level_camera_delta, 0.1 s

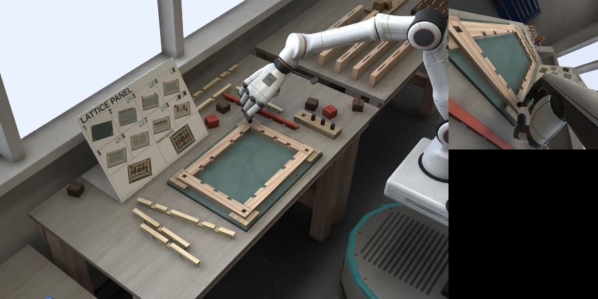R 94 1279 1611, -35 91 22, -61 -4 -79, 9, tips 24 44 154, 25 88 157, 9 61 105, -14 57 94, -30 55 84. Base. Camera 1318, 0 67 74, 100 0 0

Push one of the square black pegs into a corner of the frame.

R503479500500500500501t500500500i499501500m500500500r500500500l500500500 B500500500
